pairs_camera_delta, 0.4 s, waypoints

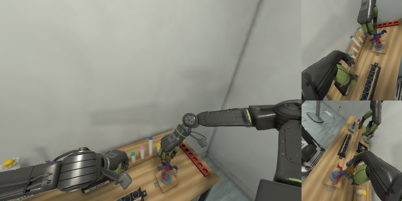R 90 288 502, 0 91 42, -96 12 -25, 21, tips 12 29 124, 24 63 125, 6 66 125, -10 43 56, -22 42 51. L -118 289 398, 0 90 43, -26 42 -87, 36, tips 15 -21 124, 24 -72 126, 7 -72 126, -10 -40 66, -22 -39 59. Base. Camera 672, 0 -90 -43

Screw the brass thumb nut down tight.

R: position x=+0 y=+0 z=+1 rotation rx=-0.1 ry=-1.1 rz=-0.6 grip=-14 thumb thumb_x=+7 thumb_y=+11 thumb_z=-3 index index_x=-1 index_y=-6 index_z=-2 middle middle_x=+0 middle_y=-6 middle_z=-3 ring ring_x=+0 ring_y=-1 ring_z=+0 little little_x=+0 little_y=+0 little_z=+0 | L: position x=+0 y=+0 z=+0 thumb thumb_x=+0 thumb_y=+0 thumb_z=+0 index index_x=+0 index_y=+0 index_z=+0 ring ring_x=+0 ring_y=+0 ring_z=+0 little little_x=+0 little_y=+0 little_z=-1 | base forward=+0 left=+0 turn_left=+0.0
